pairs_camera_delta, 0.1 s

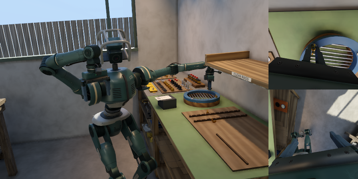R -176 29 1031, 7 96 28, -80 22 -56, 110. L 631 -9 1810, 7 96 28, -13 29 -95, 15. Base. Camera 623, -7 -96 -28

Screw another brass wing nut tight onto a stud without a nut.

R: position x=+0 y=+0 z=+0 | L: position x=+0 y=+0 z=+0 rotation rx=+1.9 ry=+28.1 rz=+8.3 grip=-15 | base forward=+0 left=+0 turn_left=+0.0
